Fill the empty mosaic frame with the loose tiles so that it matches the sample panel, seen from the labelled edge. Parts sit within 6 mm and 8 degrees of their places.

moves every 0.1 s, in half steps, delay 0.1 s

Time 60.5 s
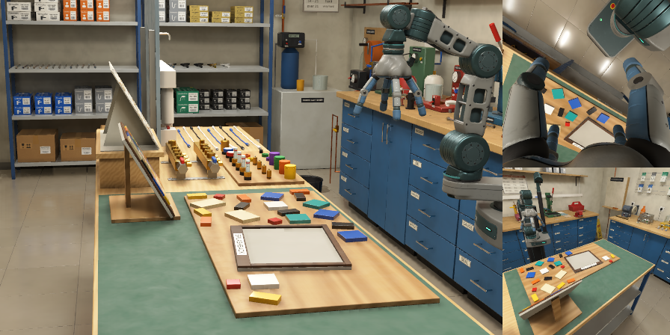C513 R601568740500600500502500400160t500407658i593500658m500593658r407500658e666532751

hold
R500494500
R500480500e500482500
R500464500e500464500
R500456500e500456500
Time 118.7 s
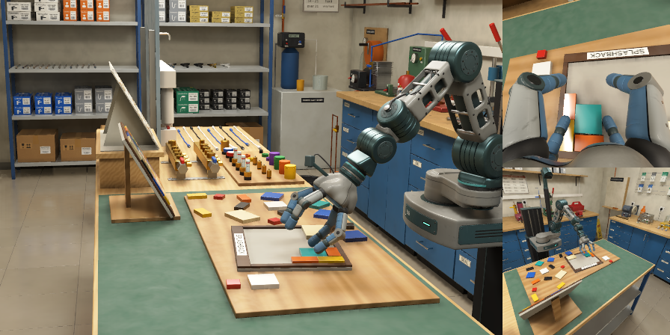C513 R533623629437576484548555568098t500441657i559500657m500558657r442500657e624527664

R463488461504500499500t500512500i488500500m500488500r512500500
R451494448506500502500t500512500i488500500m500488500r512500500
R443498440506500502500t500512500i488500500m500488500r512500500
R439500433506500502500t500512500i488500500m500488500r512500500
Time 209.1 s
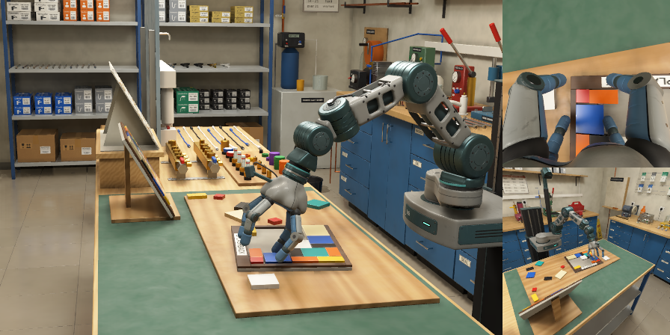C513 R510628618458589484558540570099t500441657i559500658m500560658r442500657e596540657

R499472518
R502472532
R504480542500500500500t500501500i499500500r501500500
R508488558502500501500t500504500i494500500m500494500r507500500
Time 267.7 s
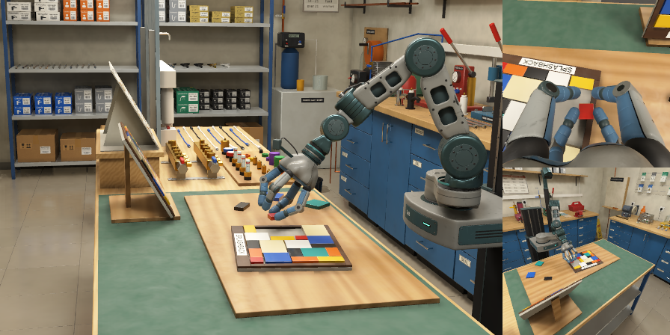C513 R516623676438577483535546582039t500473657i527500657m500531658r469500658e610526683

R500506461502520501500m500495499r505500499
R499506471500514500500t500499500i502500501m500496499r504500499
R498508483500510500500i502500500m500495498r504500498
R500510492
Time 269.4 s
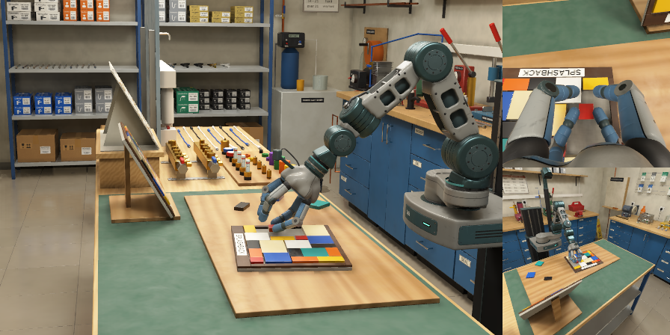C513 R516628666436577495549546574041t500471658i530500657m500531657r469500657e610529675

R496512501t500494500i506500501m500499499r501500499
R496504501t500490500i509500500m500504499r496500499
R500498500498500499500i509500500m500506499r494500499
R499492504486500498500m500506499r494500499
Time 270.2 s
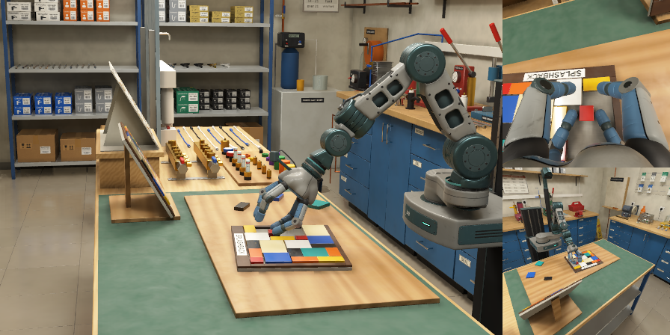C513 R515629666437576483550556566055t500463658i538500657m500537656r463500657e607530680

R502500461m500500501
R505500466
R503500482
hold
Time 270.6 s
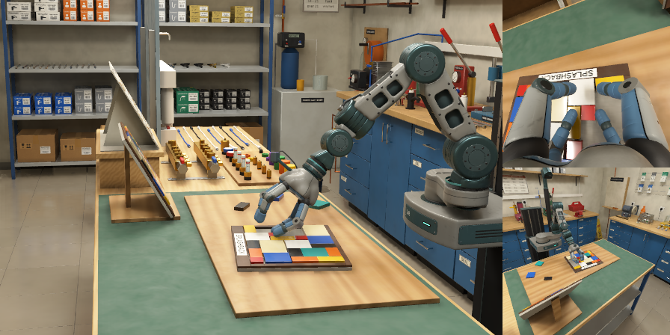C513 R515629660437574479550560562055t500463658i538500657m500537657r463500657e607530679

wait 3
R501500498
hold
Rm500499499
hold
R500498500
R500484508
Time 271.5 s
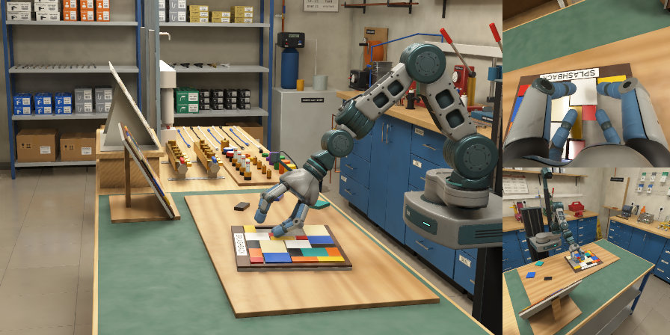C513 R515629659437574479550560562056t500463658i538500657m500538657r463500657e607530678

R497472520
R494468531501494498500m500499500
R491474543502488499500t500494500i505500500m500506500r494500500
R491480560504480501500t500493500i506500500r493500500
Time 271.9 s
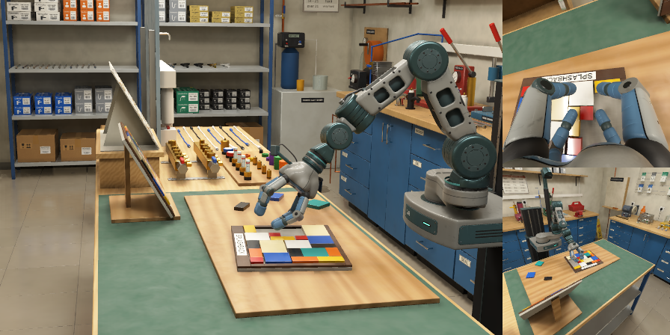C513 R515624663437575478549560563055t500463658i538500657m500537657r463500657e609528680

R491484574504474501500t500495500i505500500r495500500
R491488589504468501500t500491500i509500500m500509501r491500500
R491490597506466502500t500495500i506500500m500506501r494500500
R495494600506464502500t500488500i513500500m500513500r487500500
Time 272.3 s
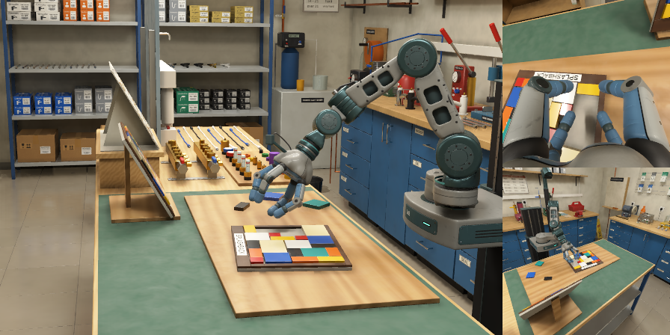C513 R513620677442575469536558573068t500456658i544500657m500544657r456500657e606527689

R501498601506464502500t500496500i505500500m500505500r495500500
R502500602505464503500t500492500i508500500m500508500r492500500
R503502600503464503500e457528580
R503502600503464503500m500504500e458532582
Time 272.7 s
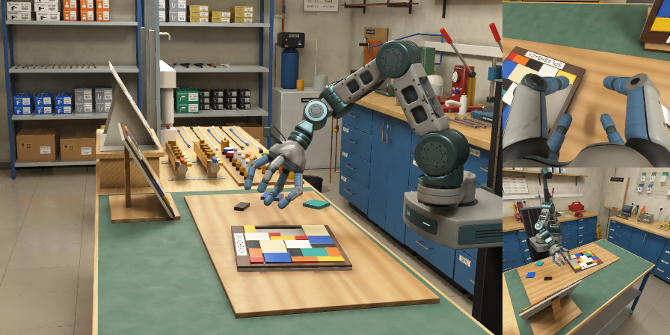C513 R513619699450576459514554583087t500447658i553500658m500553658r447500657e597530704

R504502602505464503500e457534586
R504502602505466503500
R505502600503466503500
R505502600503466505500
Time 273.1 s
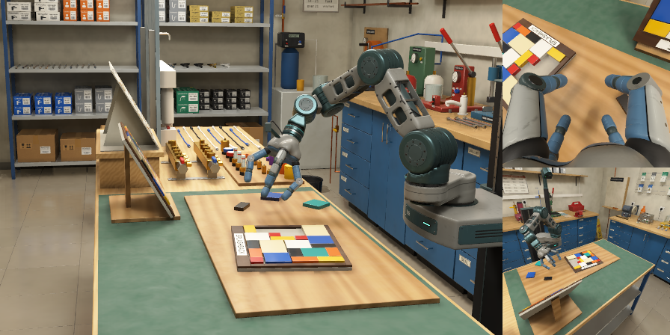C513 R515619720460577450490551586094t500443658i556500657m500556658r444500657e588536722

R507506601503464505500
R509508601503464505500
R507510601501466504500e459522618
R507510586501472504500e469510604
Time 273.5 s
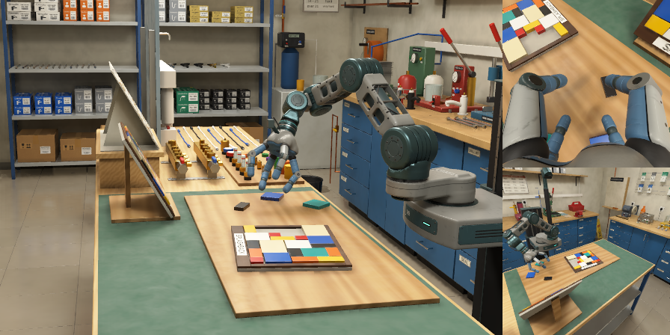C513 R516620742472577443466547581095t500443658i556500657m500557658r443500657e579544744

R507510570501478504500e480508584
R503510544501486504500e487510557
R502512525499492502500e493508533
R501508511e498502514
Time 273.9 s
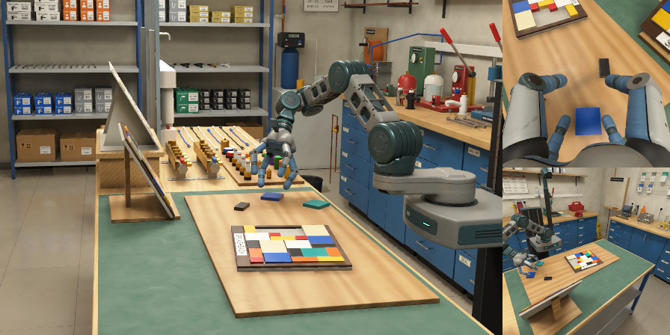C513 R518622757480577439450546574095t500443658i556500657m500557658r443500657e574546762

R499504502e498496506
R500502500500500500500
hold
hold
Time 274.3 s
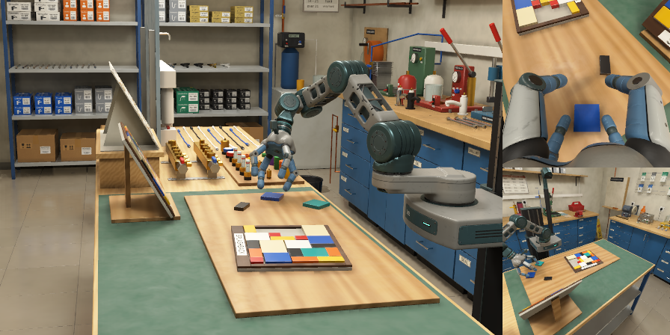C513 R518624758481576438449546573095t500443658i556500657m500557658r443500657e573546764

hold
R496516499
R494530498e496502501
R497530497
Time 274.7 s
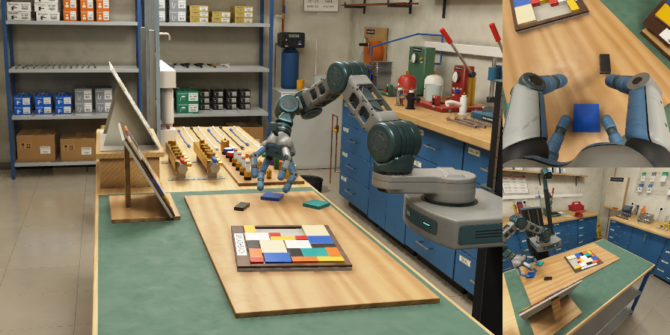C513 R518626758480576438449546573095t500443658i556500657m500557658r443500657e573547764

R500524500
R500518500
R500512500t500505500i495500500m500495500r505500500
R500514500m500495500r505500500
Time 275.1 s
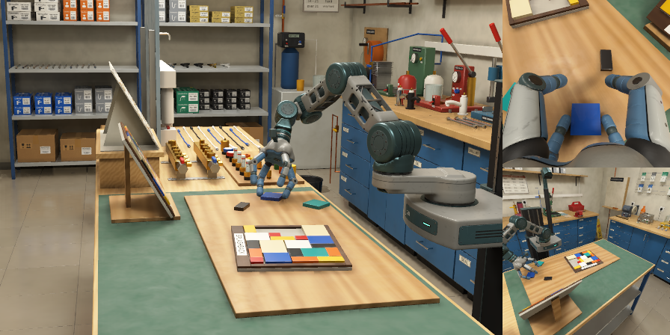C513 R518630758480577439449545573093t500443658i556500657m500555657r445500657e572548765

R498516499i495500500m500495500r500500501
Rt500505500i495500500m500501501
Rt500503499m500496500r503500500
Rt500509498i487500497m500486498r514500498
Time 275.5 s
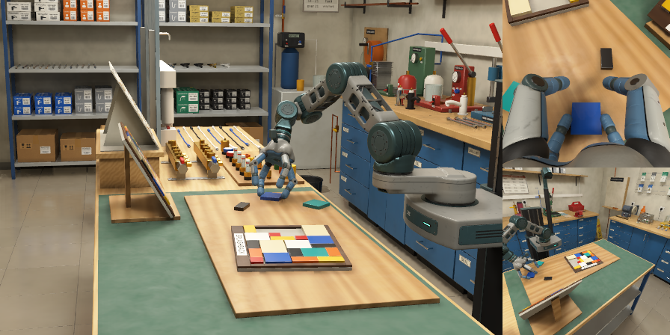C513 R518631758481577439449545573084t500449658i551500658m500552657r448500657e572548764

Rt500514496i477500494m500475495r525500495
Rt500514497i477500494m500473494r527500494
R499508496t500496502i507500502m500497501r503500501
R499506496t500490503r503500501
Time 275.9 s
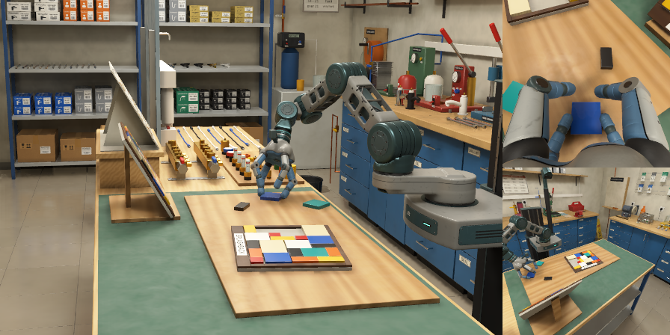C513 R518631758481577440449545574068t500463654i530500653m500550657r450500656e572548764

R499502496m500497501
R499498498m500495500r505500501
R499494498m500494500r506500501
R499490498m500493500r507500500
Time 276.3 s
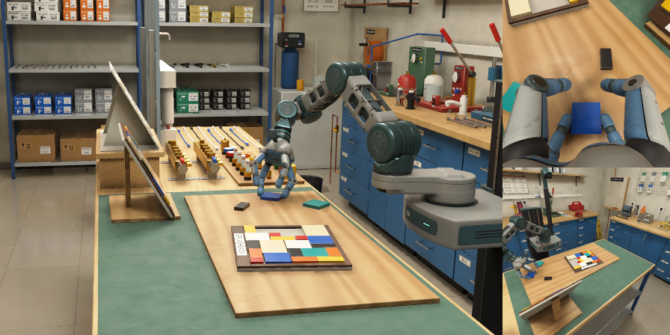C513 R517630758481577439449545573080t500452657i547500657m500552658r448500658e572548764

R501484498m500492500r508500500
R501478496r509500499
R502470484500498500500m500491499r510500499
R503466466500496500500r510500498
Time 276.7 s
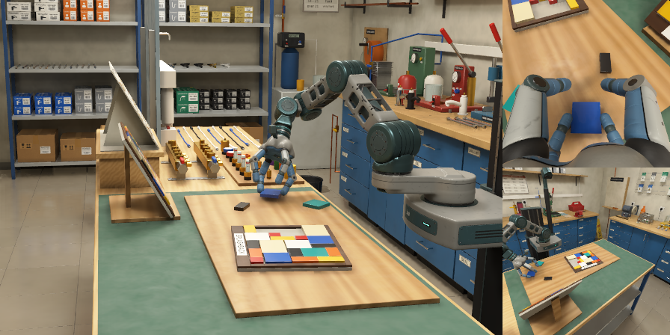C513 R517626757481577439449546573080t500452657i547500657m500552659r448500659e573546764

R503470441500494500500m500490498r511500498
R503478424500490500500t500498500i502500500m500491498r509500498
R503486410500488500500r509500498
R502492403500488500500m500490497
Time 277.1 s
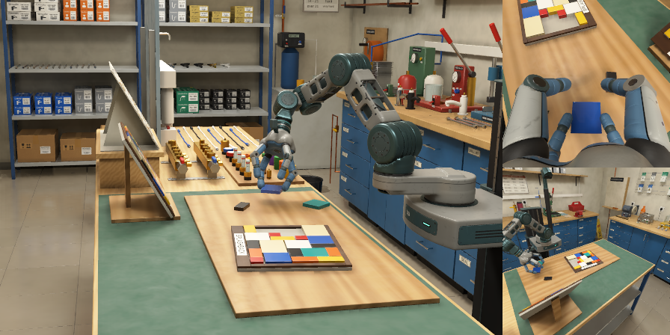C513 R518621744484577438445545570081t500451657i548500657m500552658r449500658e573541755

R503496400500488500500r510500497
R506498398500488500500m500489497
R506500398500488500500e502490430
R506500398500488500500m500489498e499494434
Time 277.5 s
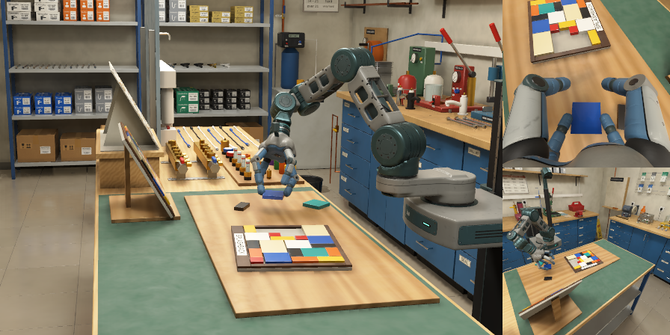C513 R519620722489577437439545565082t500450657i549500657m500551657r449500657e574536741

R503500400500488500500r511500498
R503498402500488500500t500498500i502500500m500491498r510500498
R505498400500486500500m500491499
R504500398500488500500t500499500
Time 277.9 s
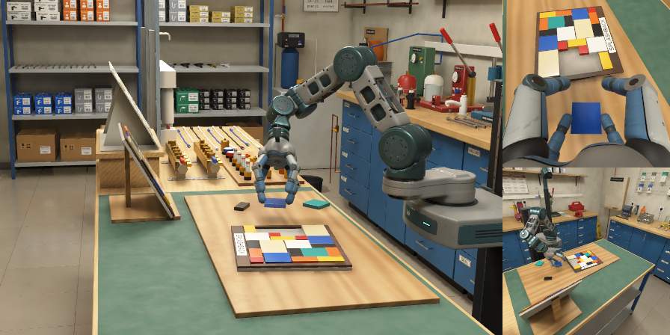C513 R520620700495577436433545559082t500449657i550500657m500551657r449500657e574534727

R504502398500488500500
R505502402500488500500
R504504412500490500500
R503506426500492500500r509500499
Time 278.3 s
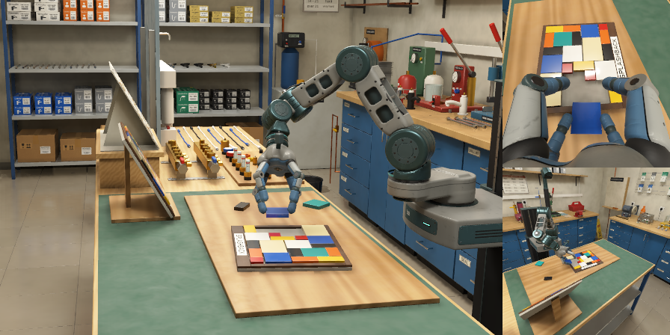C513 R521621678502577436428546553084t500449657i551500657m500552657r449500657e573533715

R502508445499494502500
R502508459499494502500
R503508474m500490499r509500499
R500508485
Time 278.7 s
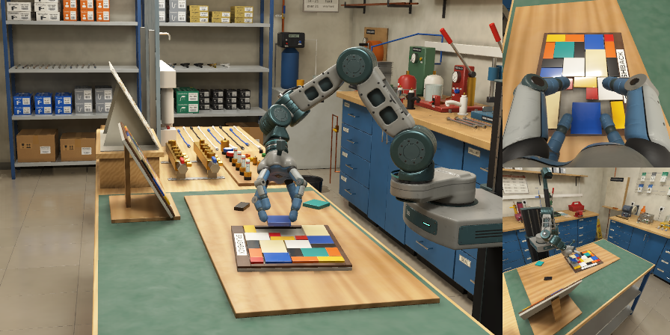C513 R522622667504577436425545549083t500449657i551500657m500551657r449500657e572534708

R499508496m500490499
hold
hold
R502500501
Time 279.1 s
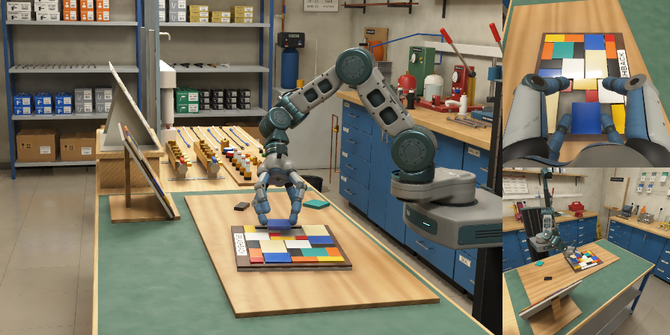C513 R521624666504577436425545549083t500449657i551500657m500551658r449500657e571534707

hold
R500500500
hold
R499502502500498500500
R499506504m500490498
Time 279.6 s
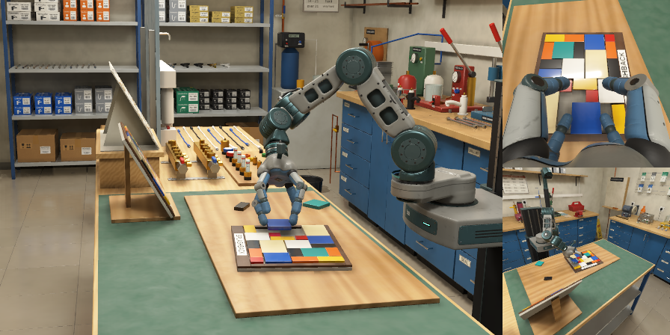C513 R521624666504577436425545549083t500449657i551500657m500551658r449500657e571534707

R499512504
R499518502
R500516500r510500499
R501512498t500494500i506500500m500497499r504500499
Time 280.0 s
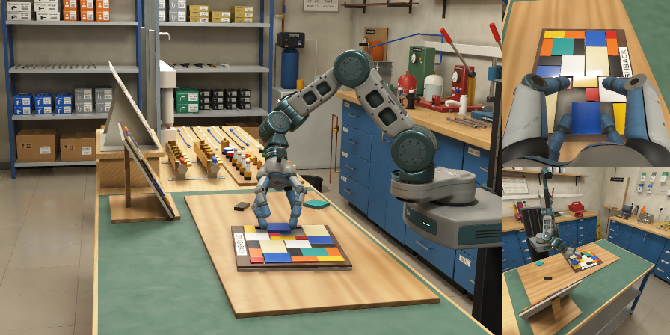C513 R521627666505576436425545548083t500449657i551500657m500551657r448500657e570536708

R501504498t500491500i510500500m500502499r499500500
R501496498499500502500m500504500r498500500
R505490497498500514500m500504500r496500500e528490489
R503488495499500527500t500501500i501500500r498500500e544484481
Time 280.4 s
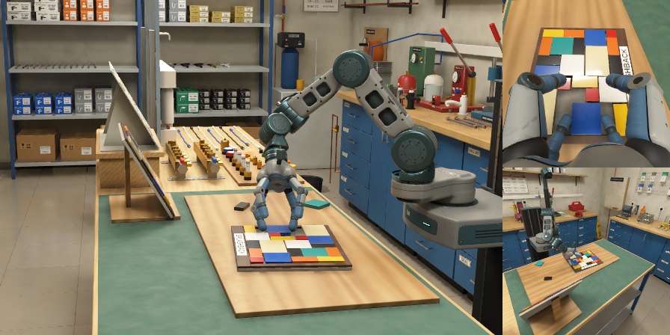C513 R521628666503576435424544548094t500441657i559500657m500554657r446500658e569536708

R480490491498500522500t500501500i499500500m500504500r497500500
R454498494r497500500
R457502499r497500500
R479500501
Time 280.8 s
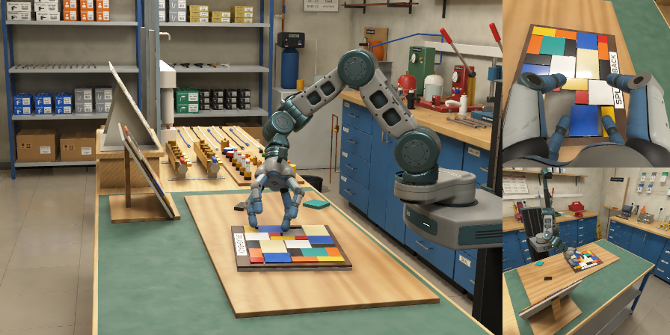C513 R516626664494576435419535548097t500441657i559500657m500557657r443500657e572535706

Rr498500500
R498500499
hold
hold
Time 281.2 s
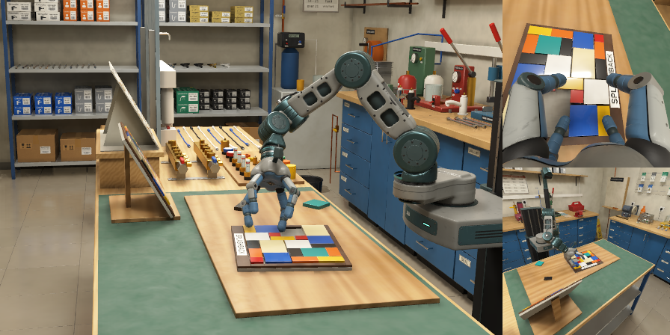C513 R514626664494576435420535548097t500441657i559500657m500558657r441500657e570536706

hold
R508486500
R515470504
R510470517500502500500r501500500
R495480536501506498500t500506500i494500500m500494500r506500500
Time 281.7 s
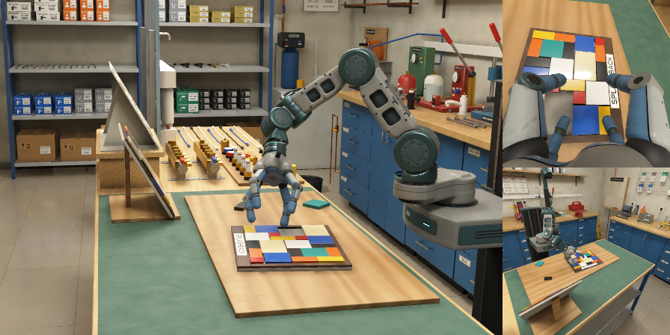C513 R516622665494576435419535548097t500441657i559500657m500558657r441500657e573535706

R481490559501510496500t500512500i488500500m500488500r512500500
R474494576500514494500t500512500i488500500m500488500r512500500
R471498589500516494500t500512500i488500500m500488500r512500500
R466500599500518494500t500512500i488500500m500488500r512500500
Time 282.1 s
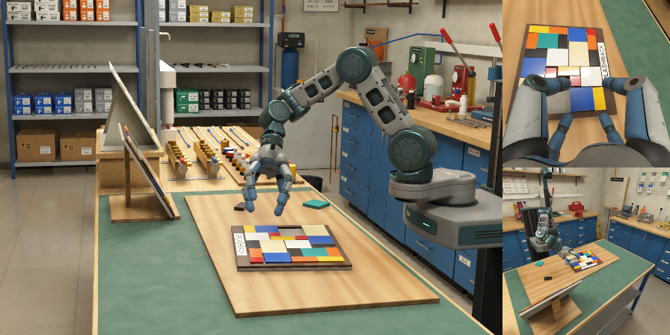C513 R512620679491576436425537555076t500453658i549500658m500548657r451500658e573534712

R467502603500518494500t500510500i488500500m500489500r512500500
R467504603500518494500t500505498i492500498m500492498r509500498
R469506604500518494500t500503500i496500500m500497500r504500500
R469508604500520494500t500506499i492500498m500492498r508500498
